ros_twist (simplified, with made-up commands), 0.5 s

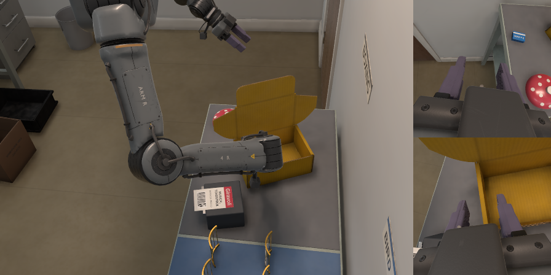R 288 -158 133, -15 65 -74, 97 22 0, 46. L 322 335 189, 71 -28 -65, -37 -93 0, 51. Base. Camera 251 -1068 1142, -6 70 -72, 100 -1 -9

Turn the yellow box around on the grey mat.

right_twist: {linear: {x: -0.003, y: 0.023, z: -0.093}, angular: {x: 0.00, y: 0.00, z: 0.00}}
right_gripper: {position: 0.046}
left_twist: {linear: {x: 0.000, y: 0.000, z: 0.000}, angular: {x: 0.00, y: 0.00, z: 0.00}}
left_gripper: {position: 0.051}
cmd_vel: {linear: {x: 0.000, y: 0.000}, angular: {z: 0.000}}
